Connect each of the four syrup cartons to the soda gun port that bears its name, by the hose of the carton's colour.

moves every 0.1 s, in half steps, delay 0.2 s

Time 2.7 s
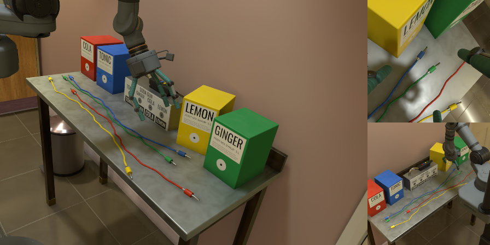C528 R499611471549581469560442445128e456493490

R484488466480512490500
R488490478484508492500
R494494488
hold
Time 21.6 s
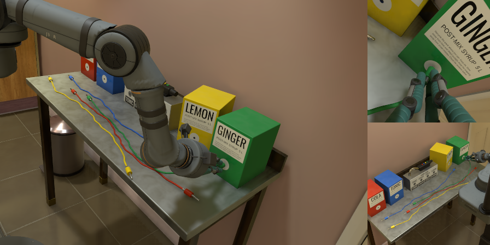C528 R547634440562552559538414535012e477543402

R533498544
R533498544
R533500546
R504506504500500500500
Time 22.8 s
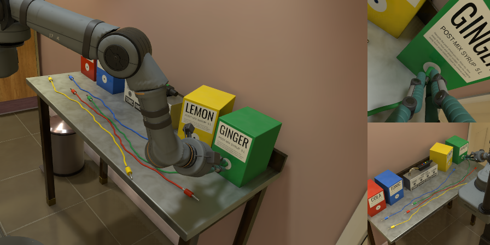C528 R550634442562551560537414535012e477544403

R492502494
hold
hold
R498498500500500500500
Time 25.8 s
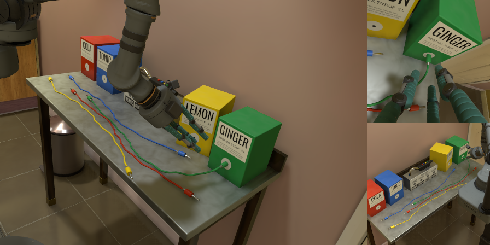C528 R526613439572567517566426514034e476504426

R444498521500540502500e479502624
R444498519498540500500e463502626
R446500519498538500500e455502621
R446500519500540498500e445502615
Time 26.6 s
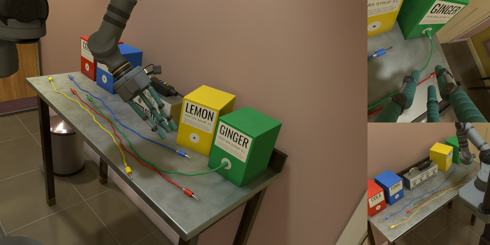C528 R503611446569568475564427476034e463503473

R446516519496538496500e461522580
R448522517496538496500
R452530515494538496500
R456536513494538496500
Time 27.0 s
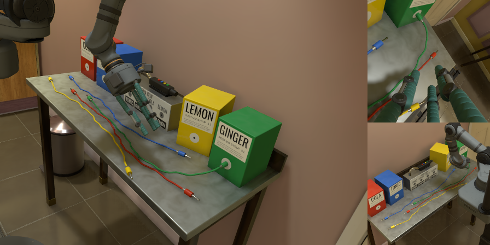C528 R491613450561565455552424461034e452506491

R460540508494538494500
R466544504492536494500
R470550500490534494500
R472558496488532494500
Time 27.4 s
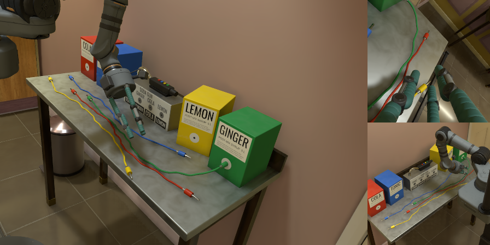C528 R481620452548561437536421451034e450517505

R480556488488524494500
R490546482492512496500
R498530484496502498500
R500512492
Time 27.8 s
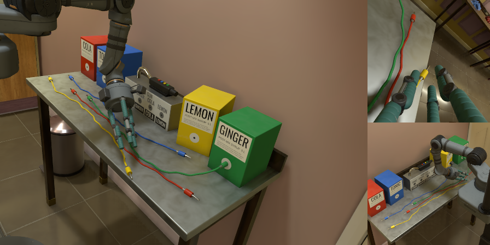C528 R476632452535552422521415452034e452534512

hold
hold
R500502498
R504510488498500498500
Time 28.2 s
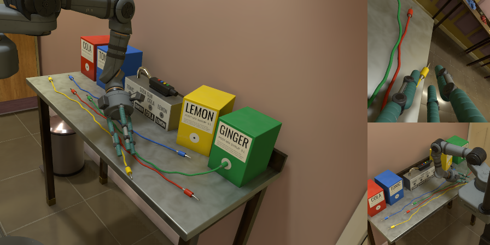C528 R475636450534550421520413454034e452540511

R510520478498498498500
R512528472496496498500
R512530470496496498500
R508526472
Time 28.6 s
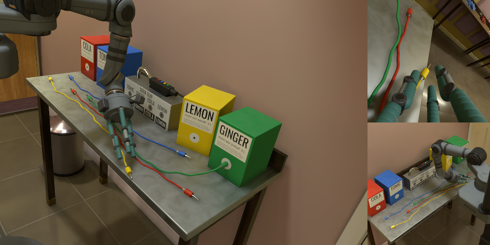C528 R476638447535549420519413455034e453543510

R506520478500498500500
R504512490
R502508498500498500475
R500508498
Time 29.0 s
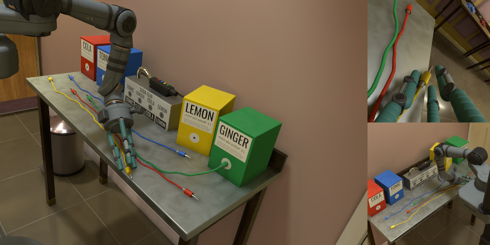C528 R478643441537547420519412457034e455550506

R498510498
hold
R504506500
hold
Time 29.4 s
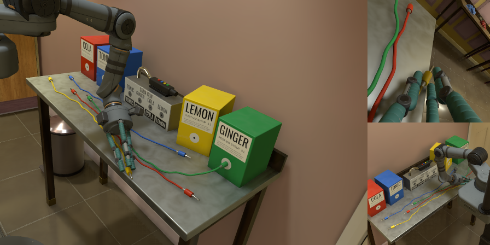C528 R478644441538547420519411458021e455552506

hold
hold
hold
hold
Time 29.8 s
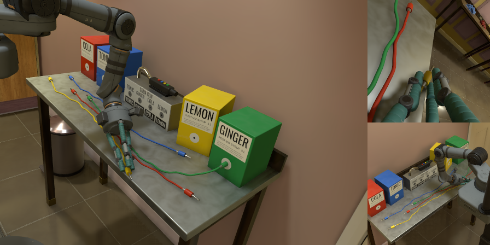C528 R478645441537547420520411458020e455552506

hold
R504504500502500500500
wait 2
R504486504506498502500
R506464508510496504500
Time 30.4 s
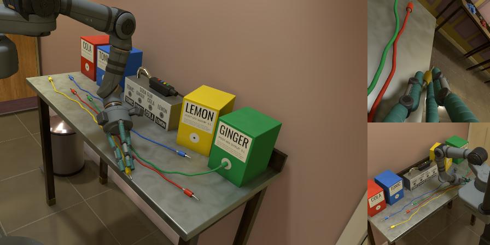C528 R478645441537547420520412457019e455552505

R506448508510486506500
R506446510508472506500
R508452512506464504500
R510458510504464504500
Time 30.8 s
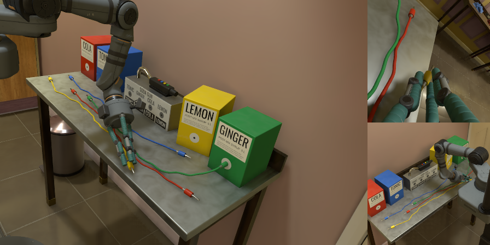C528 R479638442540553425524415453019e456541506

R514462510504464504500
R516464510504462504500
R518466510502462502500
R520466510502462502500e480466464
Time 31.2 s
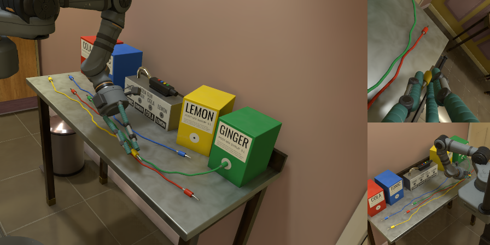C528 R481628445557558441540418458019e450530505

R522468512502462502500e475460442
R524468510502462502500e485456432
R526470510500462502500e495460426
R528474514500462502500e505464422
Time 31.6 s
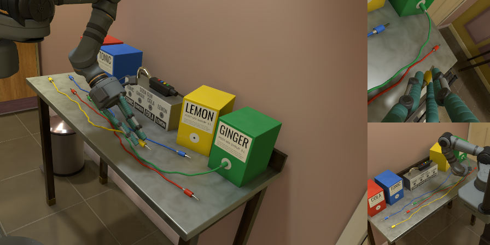C528 R485621447570560461552420470019e445523497

R532480514500462502500e515470414
R536482514500462500500e519470404
R538488514502460500500e523478396
R538492512502460500500e533482394
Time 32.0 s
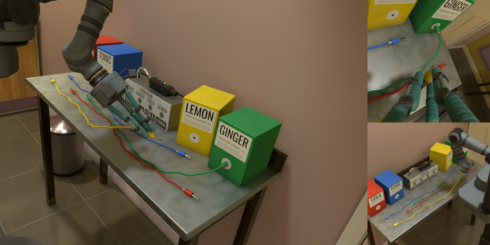C528 R491615450577562482560421486019e446514480

R540496514502460500500e541488398
R542500514500460500500
R542502514500460498500
R540506514502462498500
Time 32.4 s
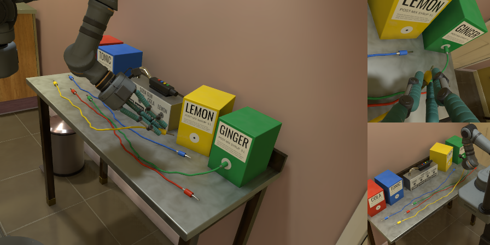C528 R500613453578562508561421506019e455511454

R538508512502462498500
R536514512502460498500
R534520512502460498500
R530524512502462498500
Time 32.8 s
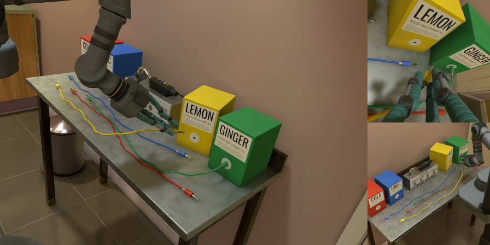C528 R509615457574560530556420523019e465513435

R528528510502462498500
R526530510502460496500
R522534510504460496500
R520534510504462498500
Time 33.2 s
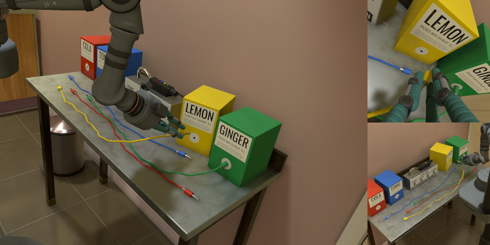C528 R514619459565558549547419535019e469517423

R518532510504466498500
R518532512504470496500
R518532514506474494500
R516532516508480496500
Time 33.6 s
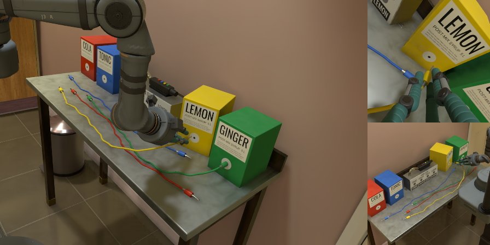C528 R519626462550554568533416543019e473527411

R514526520506488496500
R512520520504494496500
R508512512
R502504504
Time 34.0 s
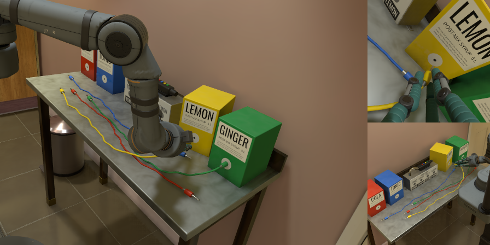C528 R523632465540549578523413543019e475540409

hold
hold
hold
hold
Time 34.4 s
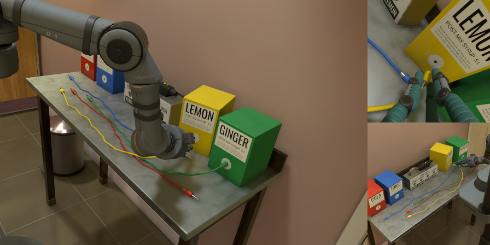C528 R524634467540548578522412543019e476542410

R502498504
R502498508500498500500
R504496512
R504496510502498500500
R504498510
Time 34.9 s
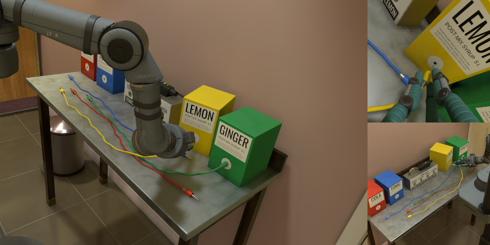C528 R524633468539548579521412543019e476542410

R504500510
R506500510
R506500510
R504500510
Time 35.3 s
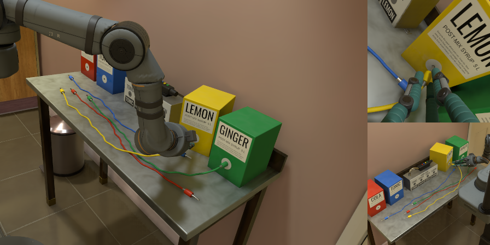C528 R525633470539547579521412542019e476543412

R504500510
R504500510
R506500514
R508500516
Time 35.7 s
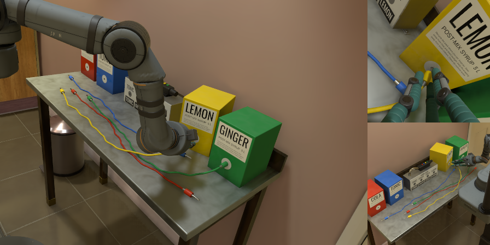C528 R526633472539547579521412542019e477543414

R508500520
R508500524
R508500528502500498500
R504500526502502498500
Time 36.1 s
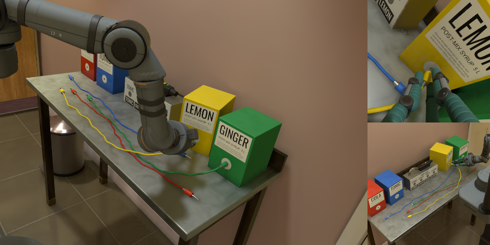C528 R526633473539548579522412543019e477543414

R498500526502504498500
R498500530502504498500
R496500532502502498500
R496500534502502498500
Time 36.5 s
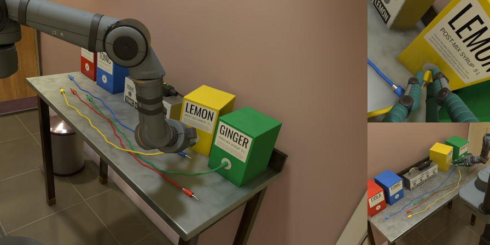C528 R526633474542547577523412541019e477542416

R498498534502502498500
R498498534502502498500
R498498534502502498500
R498498538502502498500
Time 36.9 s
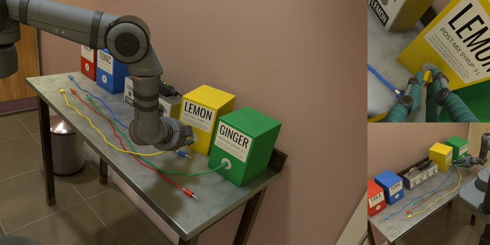C528 R525633476546548575525412541019e477541419

R496498540504502498500
R497498544504500498500
R497498544504500498500
R497498546504500498500
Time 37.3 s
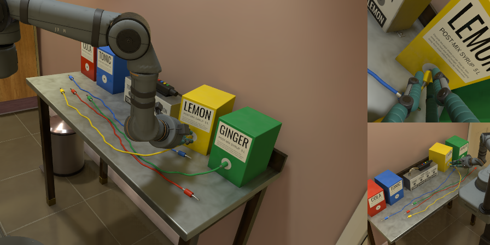C528 R524633477550548572527412540019e477540422

R495498546504500498500
R495498546504498498500
R495498546502498498500
R495498546504500496500
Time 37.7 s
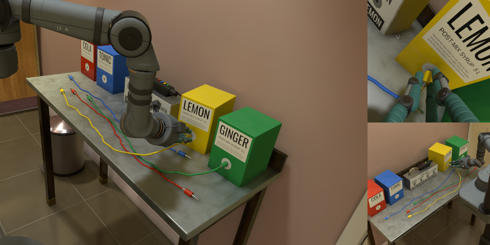C528 R523633479553548570530412538019e476539426

R495498546504500498500
R495498546504498498500
R495498546504498496500
R495498546504500496500
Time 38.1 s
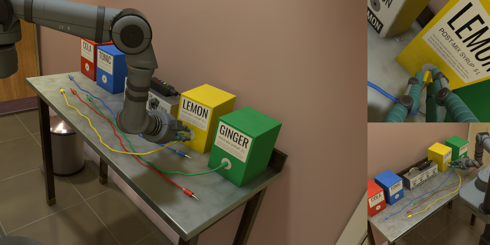C528 R522633481556549567531413537019e476539430

R495498548504500498500
R495498548504498498500
R495498548504498498500
R495498546504498498500
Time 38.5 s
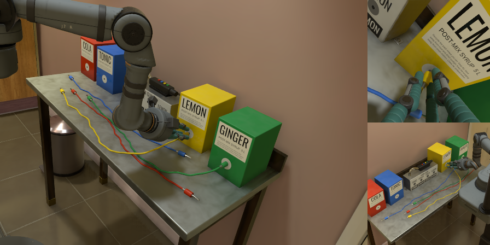C528 R520633483560548564533412535019e475539435

R495498546502498496500
R495498546502498496500
R497498548504498496500
R503498548
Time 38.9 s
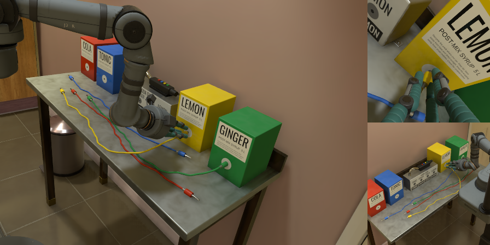C528 R519633485563548561534412534019e475539439

R507496548506492496500
R511496548
R515496548504492494500
R517496550
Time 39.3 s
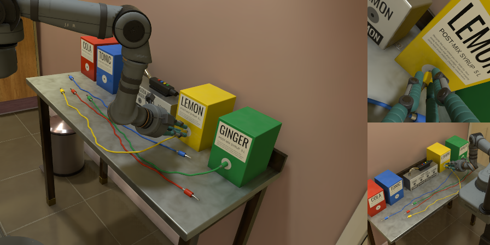C528 R519633487564548560535412533019e474539443

R521494550506494492500
R523494550
R523494550506492492500e494516514
R525494552506492490500e492516514
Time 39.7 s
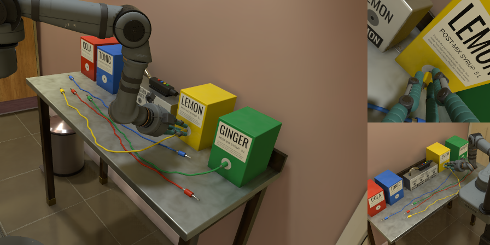C528 R519633488564548561534412533019e474539444

R527492556
R506506506498500502500
hold
R504508506
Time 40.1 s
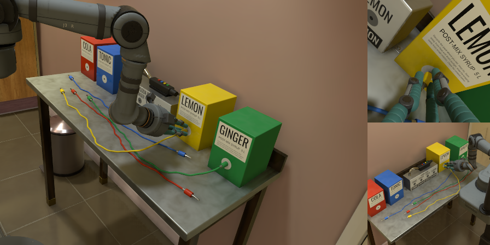C528 R519633489564548560534413534019e473539444

hold
hold
hold
R502506504
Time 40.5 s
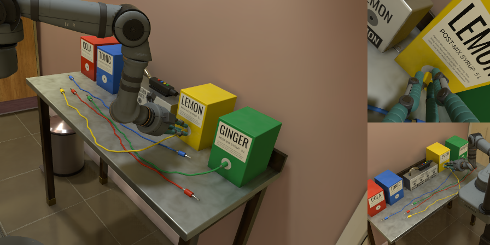C528 R519633489563548560535413534019e473539444

R498506502
R496504500
R494504498
hold
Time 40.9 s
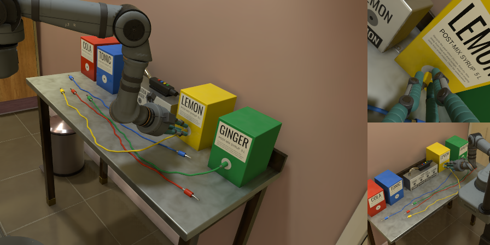C528 R519633489564548560534412534019e473539444

hold
R500500500500500500500
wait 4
R500500500500500500510
R500500500500500500509
hold
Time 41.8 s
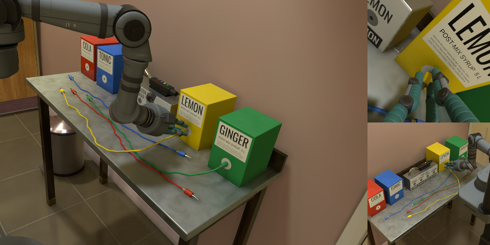C528 R519633489564548560534412534019e473539444

hold
R494500494
R484502484500502502500
R484504480500504504500
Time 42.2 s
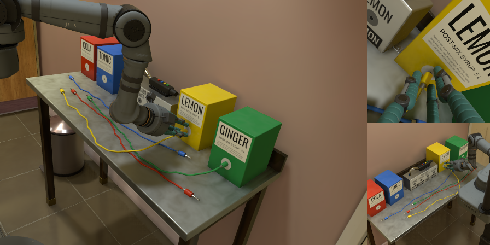C528 R519633489564548560534412534028e473539443

R492502490500502502500
hold
hold
R500500500500500500481
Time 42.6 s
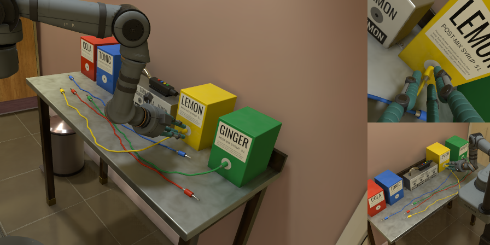C528 R517634486564549559536413533028e473539443

hold
hold
hold
hold
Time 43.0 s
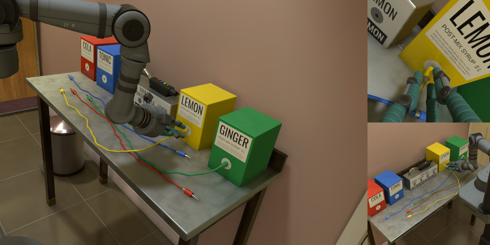C528 R517634486564549559536413533020e473539443

hold
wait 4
R502500502
R504500506500500498500
R508500510
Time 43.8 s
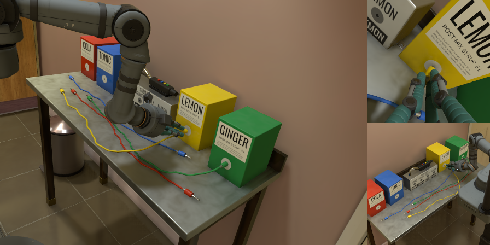C528 R517634486564549559536413533012e473539443

R510498512
R514498516502498498500
R518498520
R520496522502498496500
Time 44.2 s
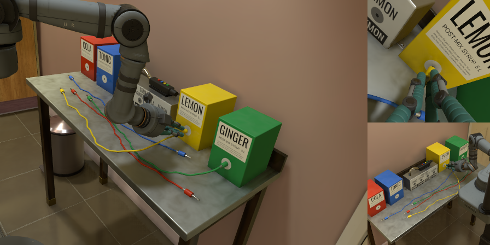C528 R517634486564549559536413534012e473539443

R524496526502498494500
R526496530
R530494534504498492500
R532494538
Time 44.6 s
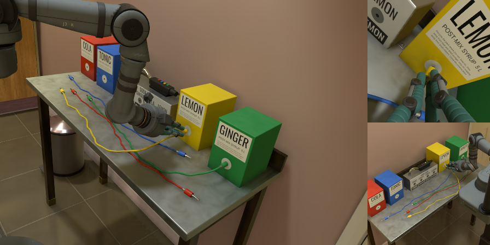C528 R517634486563550559536413534012e473539443

R536492540506498492500
R539492544506496490500
R539490544
R539490544
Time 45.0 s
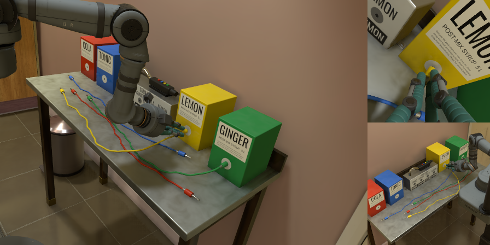C528 R517634486564549559536413533012e473539443

R504506504500500500500
R504506502500500500500
hold
hold
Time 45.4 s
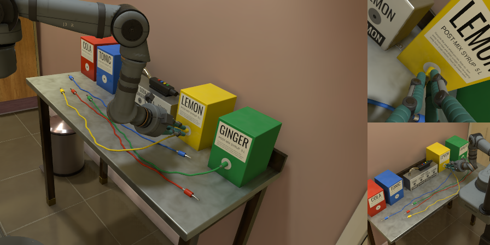C528 R518634487564549560536413534012e473539443

hold
hold
R500504502
R498504500
